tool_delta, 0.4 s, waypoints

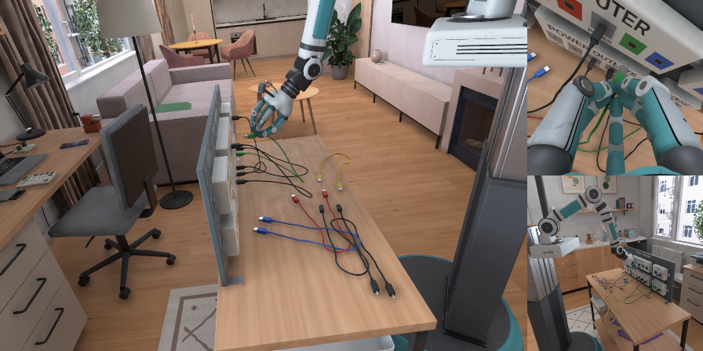R -52 377 980, -68 72 -15, 17 36 92, 8, tips 0 -12 146, 12 -4 145, 7 9 145, -6 11 146, -12 -5 146. Base. Camera 1410, -4 48 87, 100 9 0

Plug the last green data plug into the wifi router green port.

R517491517500500500492t500501499i499500499m499498499r501496498l503502498 B500500500
